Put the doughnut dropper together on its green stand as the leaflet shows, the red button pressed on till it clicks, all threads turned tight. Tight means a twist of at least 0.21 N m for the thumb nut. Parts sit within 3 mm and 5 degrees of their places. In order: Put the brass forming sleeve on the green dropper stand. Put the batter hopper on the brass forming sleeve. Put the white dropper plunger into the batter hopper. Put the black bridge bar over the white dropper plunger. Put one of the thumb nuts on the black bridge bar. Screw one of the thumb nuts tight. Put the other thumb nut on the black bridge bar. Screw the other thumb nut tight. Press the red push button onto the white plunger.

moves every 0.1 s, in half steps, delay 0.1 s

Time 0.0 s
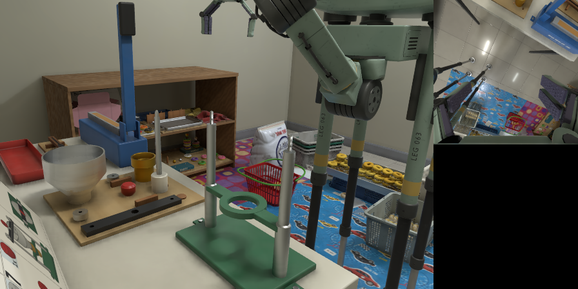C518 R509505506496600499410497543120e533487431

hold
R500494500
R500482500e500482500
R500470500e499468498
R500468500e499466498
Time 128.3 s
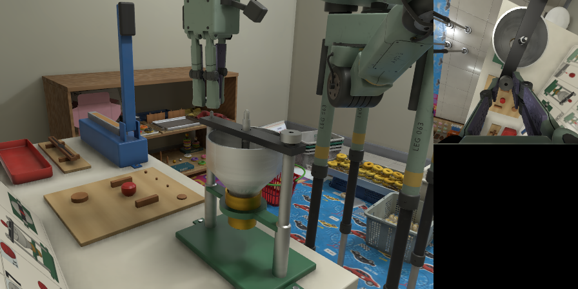C518 R500526393500600500449500414025e588488399

hold
hold
R500502500
R498504501500498500500
R498504501
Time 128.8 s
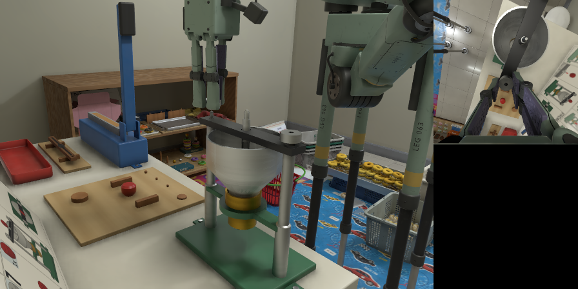C518 R500527393500600500449500414025e588488399

R498504501
R500506500
R500506500
R500506500
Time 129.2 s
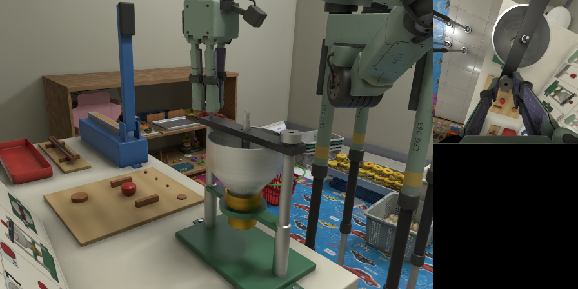C518 R500528393500600500450500413025e587488399

R500506500
R500508500
R502508499
hold
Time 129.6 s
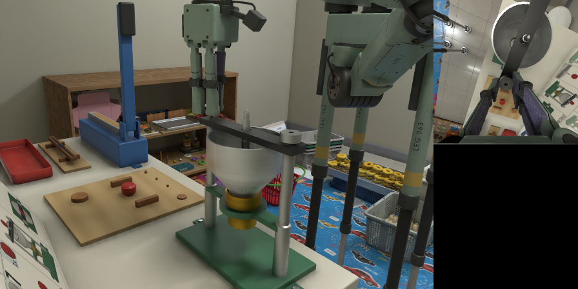C518 R500529394500600500450500413025e588488398

hold
R500500500500544500500
R500500500499588498500
R500500500500604500500
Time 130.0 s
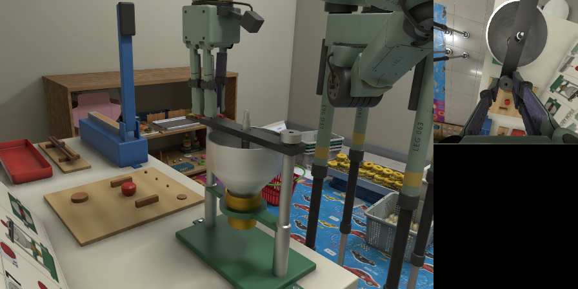C518 R500530394500600500432500427025e587490398

R500500500500604500500e489540481
R500500500500608500500
R500500500500608500500
R500500500500606500500
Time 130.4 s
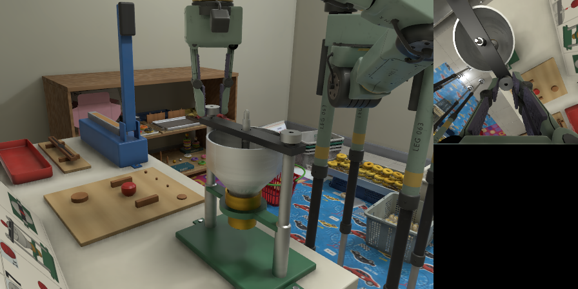C518 R500530393500600500400500496025e585497394

R500500500502606499500e497508497
R498500501500606500500
R498500501500606500500e498498501
R498500501500610500500e501496502
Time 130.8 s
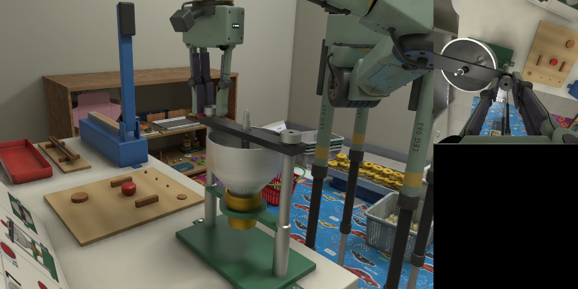C518 R500530393500600500426500568025e584501392

R498500501500606500500
R498500501500604500500e500500500
R499500503500608500500
R499500503499606498500e498496501
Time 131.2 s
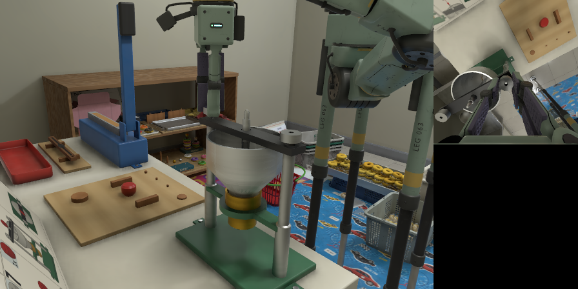C518 R500530393500600500496500600025e584501392

R499500503499606498500e499494503
R499500503500608500500e500500500
R501500502502608499500e501496502
R501500502502606499500
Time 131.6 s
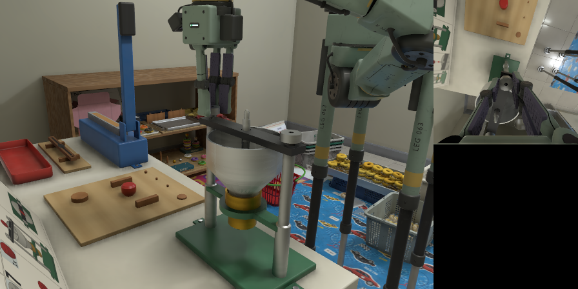C518 R500530393500600500568500573025e584501392

R501500502500608500500e501496502
R501500502502608499500e498498501
R501500502501606497500e501496502
R501500502499606498500e500498500
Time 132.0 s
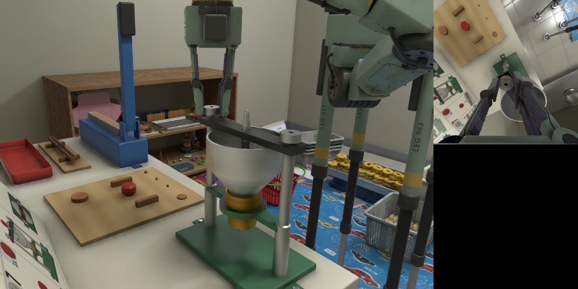C518 R499530393500600500600500504025e584501392

R501500502499610498500
R501500502499606498500e498498501
R501500502501606497500
R503500501501604497500e494512496
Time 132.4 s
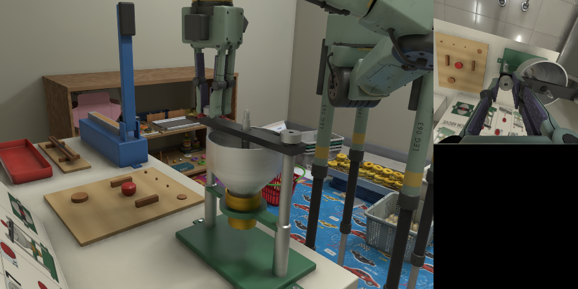C518 R499530393499600500573500431025e584501392

R503500501499598498500
R503500501500562500500
R503500501500526500500
hold
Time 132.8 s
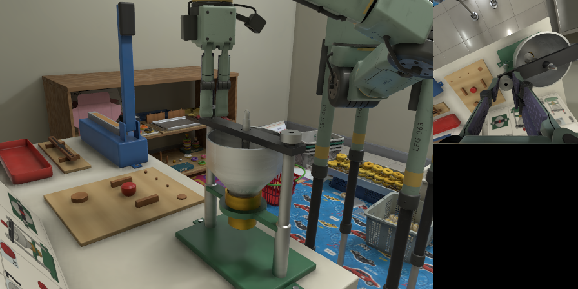C518 R499530393499600500524500403025e583504391

hold
R500500500500500500500
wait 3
R502500499500454500510
R502500499500410500509
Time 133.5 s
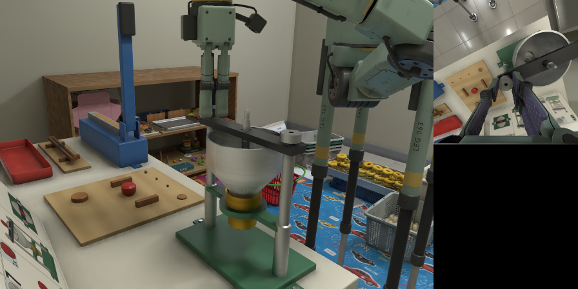C518 R499530393499600500523500403025e583504391

R503500501500392500500
R500498500500392500500
R500500500500390500500
R500500500500392500500e512462517
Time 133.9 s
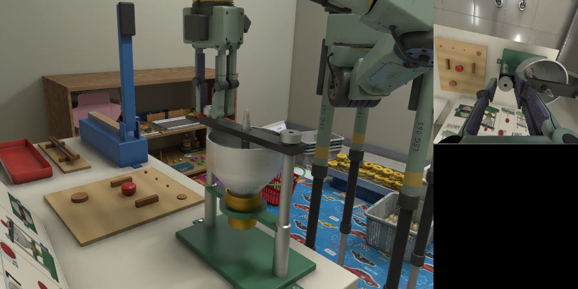C518 R500530393500600500581500442034e585499393

R500500500500390500500
R500498500500392500500
R500500500500394500500e504492505
R500500500499394503500e502502499
